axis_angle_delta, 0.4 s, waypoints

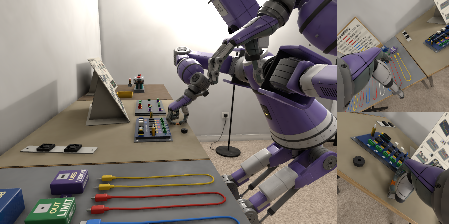R 415 -71 -5, 1 0 -100, 100 8 1, 5, tips 18 32 106, 18 61 107, 6 44 67, -10 40 59. L 348 367 259, 0 0 -100, -100 0 0, 96, tips 15 12 123, 21 -106 124, 4 -106 125, -13 -107 122. Base. Camera 567 865 317, -11 -96 -26, -99 11 1

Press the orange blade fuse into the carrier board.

right position: 0.0 0.0 0.8; rotation: -0.26 0.96 -0.04 0.2; gripper: 0.0; thumb: 0.0 0.2 -0.1; index: 0.0 -0.4 -0.1; middle: 0.0 0.1 -0.2; ring: 0.0 0.1 -0.1
left position: 0.0 0.0 0.0; thumb: 0.0 0.0 0.0; middle: 0.0 0.0 0.0
base: 0.0 0.0 0.0
